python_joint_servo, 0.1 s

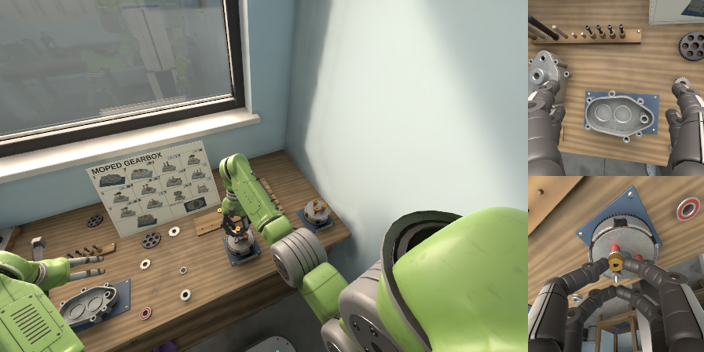R joints -8 -3 77 26 132 149 -106, 483 -91 108, -26 17 -95, -56 -83 1, 13, tips 18 -14 146, 18 15 146, -18 6 142, -18 -6 143. L joints 26 -29 84 61 147 110 -151, 512 394 165, 40 14 -91, 3 -99 -15, 126, tips 18 74 147, 18 -74 147, -18 -74 147, -18 74 147. Torso joints 785. Base. Camera 108 -32 774, 63 -28 -72, -41 -91 0
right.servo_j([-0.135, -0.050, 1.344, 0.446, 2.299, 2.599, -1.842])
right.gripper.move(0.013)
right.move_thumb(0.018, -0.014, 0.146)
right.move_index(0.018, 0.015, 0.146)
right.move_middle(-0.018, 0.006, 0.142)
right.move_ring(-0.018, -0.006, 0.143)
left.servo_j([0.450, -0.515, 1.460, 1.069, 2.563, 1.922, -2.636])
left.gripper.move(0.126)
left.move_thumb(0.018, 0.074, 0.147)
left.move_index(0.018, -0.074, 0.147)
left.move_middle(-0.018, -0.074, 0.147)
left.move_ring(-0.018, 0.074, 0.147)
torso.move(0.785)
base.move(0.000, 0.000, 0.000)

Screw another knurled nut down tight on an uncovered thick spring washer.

right.servo_j([-0.093, -0.139, 1.212, 0.786, 2.416, 2.573, -1.296])
right.gripper.move(0.000)
right.move_thumb(0.019, 0.001, 0.139)
right.move_index(0.018, -0.005, 0.137)
right.move_middle(-0.018, -0.006, 0.137)
right.move_ring(-0.018, 0.006, 0.137)
